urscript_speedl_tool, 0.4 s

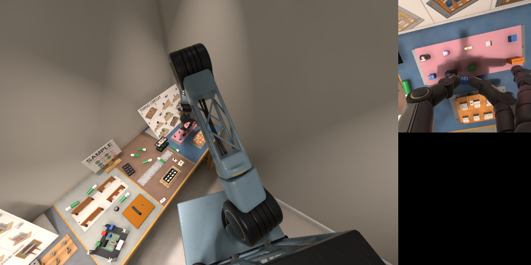R -97 841 757, -8 99 7, 75 1 66, 14, tips 0 -20 176, 30 97 175, 0 17 178, -30 96 175. Base. Camera 924, 0 77 64, 100 0 0

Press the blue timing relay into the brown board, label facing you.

speedl(in_tool([0.048, 0.037, 0.004, 0.02, 0.44, -0.42]), a=5)
rq_move(254)
set_thumb([0.000, 0.000, 0.000])
set_index([0.000, 0.000, 0.000])
set_middle([0.000, 0.000, 0.000])
set_ring([0.000, 0.000, 0.000])
set_base([0.000, 0.000, 0.000])
